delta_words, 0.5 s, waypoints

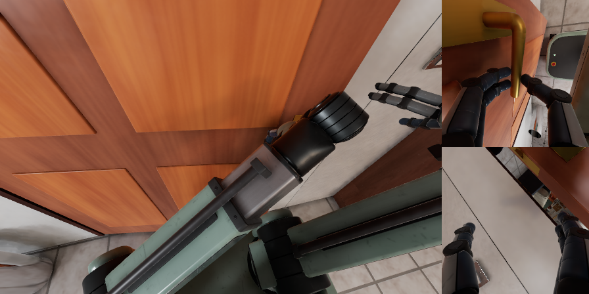R 400 293 330, -30 49 82, -81 -58 4, 126, tips 0 -75 146, 12 74 147, -12 74 147. L 141 422 295, -13 92 38, 5 39 -92, 14, tips 0 16 145, 12 -15 147, -12 -14 147. Camera 1455, 0 80 60, 100 0 0

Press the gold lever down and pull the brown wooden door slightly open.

R right 0t500500500i500500500m500500500 L right 11 up 42 near 22 tipaway 3 cw 3 tipright 6 open 34t500517500i500482500m500482500
